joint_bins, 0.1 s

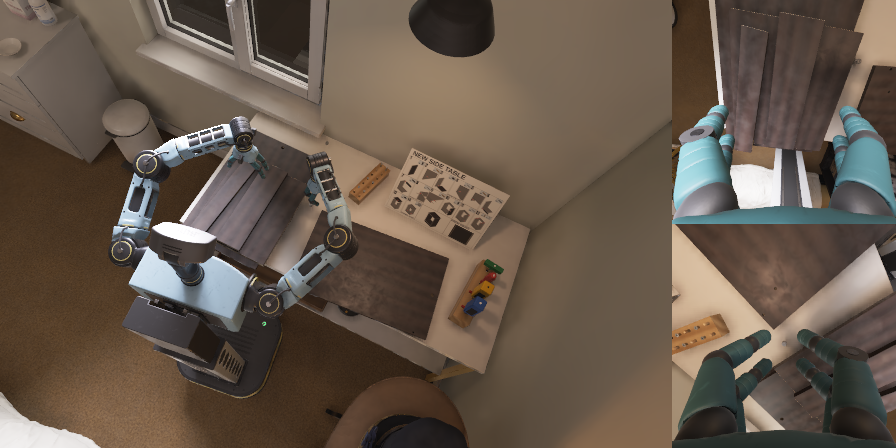R joints 114 37 -116 80 108 -89 -99, 540 -240 959, -5 -9 -99, -72 69 -3, 26, tips 19 -21 131, 19 22 132, -19 22 132, -19 -22 132. L joints 108 13 -92 66 -75 98 -36, 533 42 1032, 0 0 -100, 0 -100 0, 112, tips 19 66 131, 19 -66 131, -19 -66 131, -19 66 131. Torso joints 631. Base. Camera -207 -418 2448, 41 5 -91, 31 -95 8

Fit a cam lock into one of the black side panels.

122 120 126 117 127 131 113 28 128 135 126 128 119 125 128 119 125 128 137 125 128 128 128 128 128 128 128 255 128 128 128 128 128 128 128 128 128 128 128 128 128 128 128 128
